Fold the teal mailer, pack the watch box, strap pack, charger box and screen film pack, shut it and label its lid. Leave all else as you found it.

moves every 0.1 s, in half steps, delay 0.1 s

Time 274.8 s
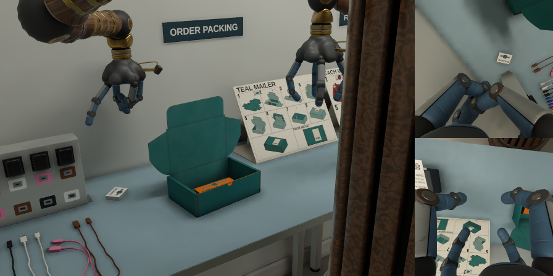C520 R581579545500600500401500514095t500443678i558500678m499557678r443500679e684522535 L434592553500600500568500427000t500464614i480501635m497501656r366500665e426509449

R499542497e496542503 L499540497e505544507
R502538497e496540503 L500538496e503540506
R502538497e496542503 L500540496e503540506
R499540497e495542504 L499540497e505542507
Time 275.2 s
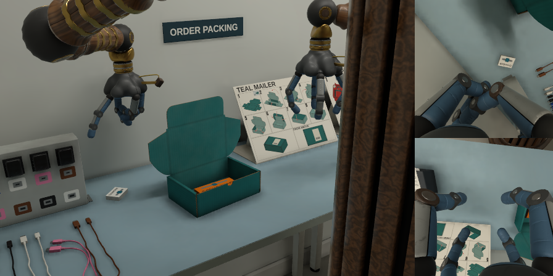C520 R582588545500600500401500514095t500443678i558500678m499557678r443500679e685531535 L434602553500600500568500427000t500464614i480501635m497501656r366500665e426519449

R499538497e494540506 L499536497e505540507
R499536497e495540504 L499536497i493499485m503512487e505540507
R499536497e495540504 L499538497i493499485e505540507
R499538497e495540504 L499538497e505540507
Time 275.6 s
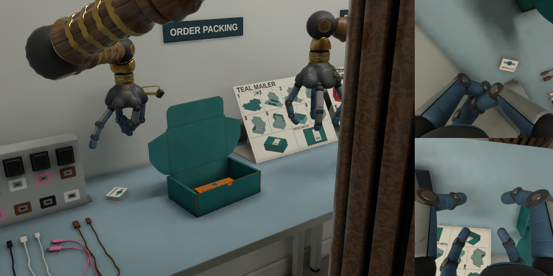C520 R581596545500600500401500514095t500443678i558500678m499557678r443500679e685537535 L434609553500600500568500427000t500464614i480501635m497501656r366500665e426525449

R501536498e495540504 L499536497e503538506
R501538498e495540504 L501538498e503540506
R499540497e495542504 L502540497e505542507
R499538497e495540504 L502538497e503540506
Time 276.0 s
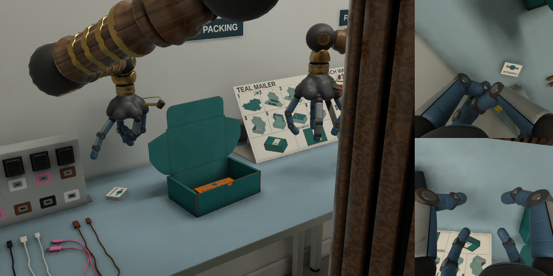C520 R581606545500600500401500514095t500443678i558500678m499557678r443500679e684548535 L434619553500600500568500427000t500464614i480501635m497501656r366500665e426536449

R501530498e495538504 L499530497e503536506
R502520497e496532507 L499520497i493499485e501530507
R500510496 L499508497
Li493499485
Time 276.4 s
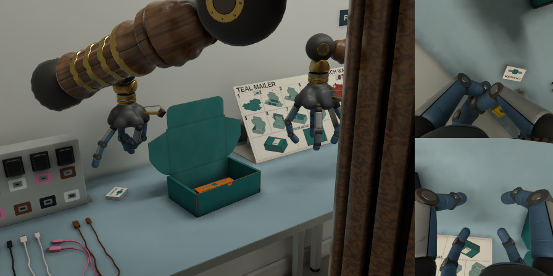C520 R582611545500600500401500514095t500443678i558500678m499557678r443500679e685554535 L434624553500600500568500427000t500464614i480501635m497501656r366500665e425542449

hold
hold
hold
L499512506500516500500
